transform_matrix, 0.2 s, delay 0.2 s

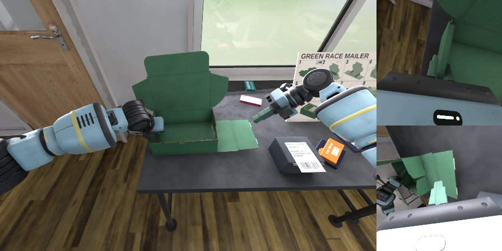R 623 -262 108, 4 65 -76, 2 -76 -65, 0. L 634 138 25, 48 -8 -87, 1 -100 10, 9. Base. Head 0 46. Camera 203 -1 508, 70 0 -72, 0 -100 0
right matrix: 0.999 0.019 0.043 0.623 -0.013 -0.763 0.646 -0.262 0.045 -0.646 -0.762 0.108; gripper: 0.000
left matrix: 0.877 0.011 0.480 0.634 0.057 -0.995 -0.081 0.138 0.477 0.098 -0.873 0.025; gripper: 0.009
base: 0.000 0.000 0.000
head: 0.001 0.802

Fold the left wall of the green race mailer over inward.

right matrix: 1.000 -0.010 0.004 0.639 -0.009 -0.658 0.753 -0.308 -0.005 -0.753 -0.659 0.066
left matrix: 0.872 0.010 0.489 0.634 0.077 -0.990 -0.118 0.140 0.483 0.141 -0.864 0.025; gripper: 0.004
base: 0.000 0.000 -0.001
head: 0.002 0.801
